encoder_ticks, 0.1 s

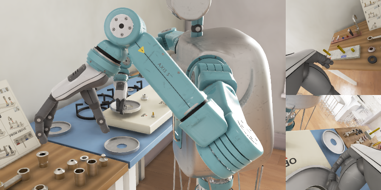R joints 75 84 -84 126 102 -52 -51, 352 -280 66, 1 -6 -100, 13 99 -6, 0, tips 18 37 106, 19 52 108, 7 45 63. L joints 13 81 42 115 79 -105 29, 389 488 341, 0 0 -100, -97 -25 0, 96, tips 15 12 123, 21 -106 124, 4 -106 125. Torso joints 263. Base. Camera 250 1107 628, 1 -95 -33, -100 0 -2
2898,3001,1093,3478,3209,1460,1468,0,18,37,106,19,52,108,7,45,63,2196,2969,2532,3361,2946,858,2382,96,15,12,123,21,-106,124,4,-106,125,263,0,0,2048

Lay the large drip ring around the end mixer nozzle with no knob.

2885,2995,1086,3475,3188,1473,1472,0,19,48,99,22,41,101,7,44,64,2196,2969,2532,3361,2945,858,2381,96,15,12,123,21,-106,124,4,-106,125,263,0,0,2048
